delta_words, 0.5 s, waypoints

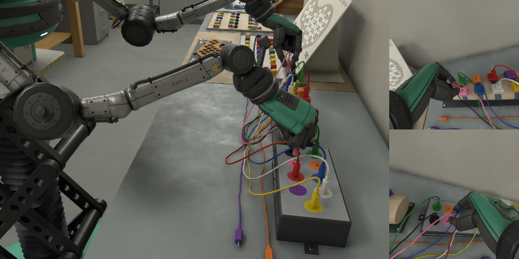R 208 396 650, 17 96 22, 90 -6 -44, 0, tips 16 38 123, 16 59 125, 7 45 63, -10 43 56, -22 41 51. L 261 351 1004, 8 96 -28, -98 3 -18, 0, tips 16 -37 124, 16 -58 125, 7 -45 63, -10 -43 55, -22 -42 51. Base. Camera 508, 1 49 87, 100 -1 0

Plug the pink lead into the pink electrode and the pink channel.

R left 3 down 1 near 5t503529487i505471486m500500501r500500500l500500500 L right 1 tipaway 0t502487496i502512495m500499499r500500500l501501500 B500500500
